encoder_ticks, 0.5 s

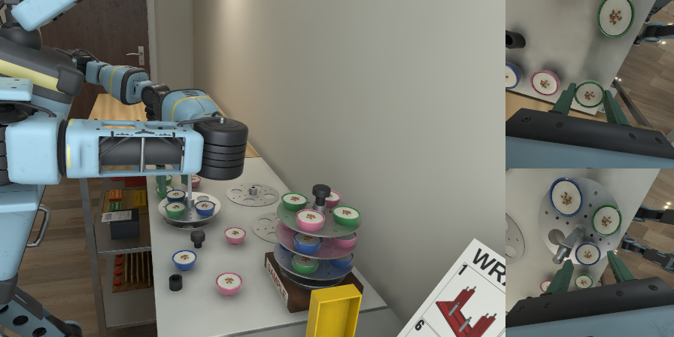R joints 107 10 -89 106 84 -92 -18, 386 28 84, 1 0 -100, -92 -40 -1, 63. L joints 117 66 -106 118 86 -78 -41, 421 325 47, 0 -1 -100, -100 5 0, 50. Torso joints 440. Camera 139 -879 507, 43 82 -37, 89 -45 5
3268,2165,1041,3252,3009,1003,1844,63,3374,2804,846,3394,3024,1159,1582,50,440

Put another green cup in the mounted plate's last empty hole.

3324,2216,1018,3430,3091,927,2209,63,3391,2617,868,3383,3061,1142,2190,41,442
